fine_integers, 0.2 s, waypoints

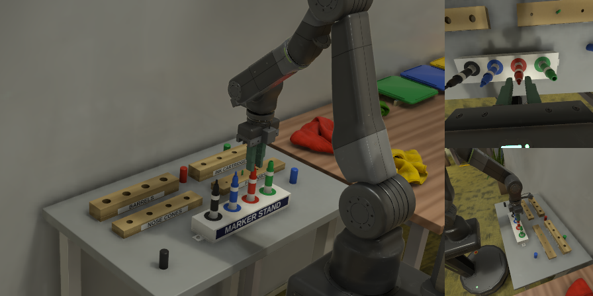R 464 -88 146, 0 0 -100, 1 -100 0, 22. Base. Camera -517 1135 960, 60 -67 -44, -72 -69 8
46398,-8839,14574,31367,113,-5,2204,0,0,0

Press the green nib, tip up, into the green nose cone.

46426,-8852,14603,31366,118,9,2204,-10,22,0
